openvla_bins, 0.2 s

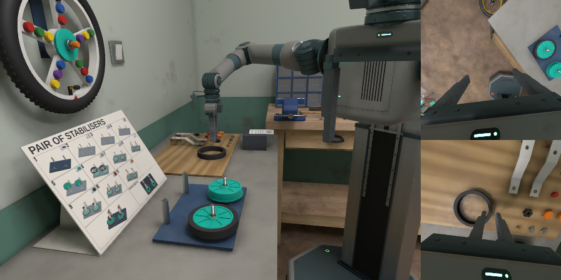R 16 -9 1289, 4 95 29, 23 -30 93, 28. L 249 3 422, 4 96 29, -72 -17 68, 128. Base. Camera 442, -4 -95 -29

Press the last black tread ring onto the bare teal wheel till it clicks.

128 128 128 128 128 128 57 128 128 128 128 128 128 255 128 128 128
